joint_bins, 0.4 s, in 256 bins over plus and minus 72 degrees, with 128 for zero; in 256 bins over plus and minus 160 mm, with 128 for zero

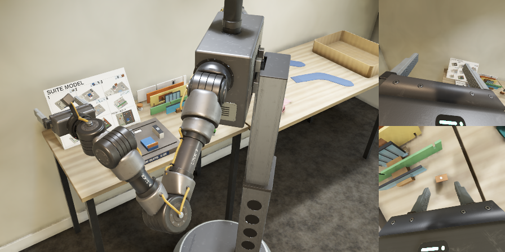R joints 50 77 -121 120 -14 -59 -22, 237 -513 893, 23 -33 -92, -80 -60 1, 60. L joints 2 57 50 125 -65 12 -99, 464 442 1407, 82 -56 -7, -57 -82 -6, 110. Torso joints 932. Base. Camera -133 1226 2022, 21 -77 -60, -97 -26 1

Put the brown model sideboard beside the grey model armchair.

125 126 127 123 136 130 122 139 128 128 129 128 128 128 128 255 128 128 128 128
